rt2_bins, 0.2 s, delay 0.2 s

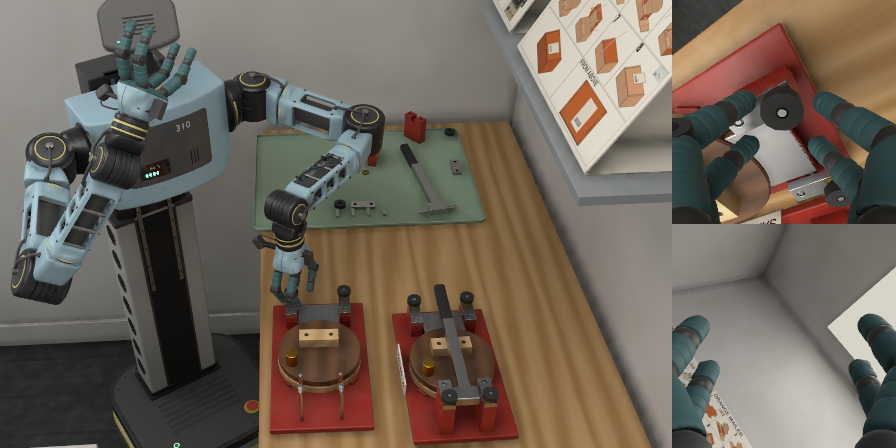R 350 -68 679, -25 60 75, 29 -70 66, 99, tips 19 -58 131, 19 58 131, -19 58 131, -19 -58 131. L 439 116 80, 5 3 -100, -47 88 0, 37, tips 18 27 131, 19 -27 131, -19 -27 131, -19 27 131. Base. Camera 1540 -517 1282, -65 43 -63, 56 83 0

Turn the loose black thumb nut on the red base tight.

0 128 128 128 128 128 128 28 128 128 128 128 128 128 128 128 128 128 128 128 122 130 128 128 128 217 170 128 128 128 128 128 128 128 128 128 128 128 128 128 128 128
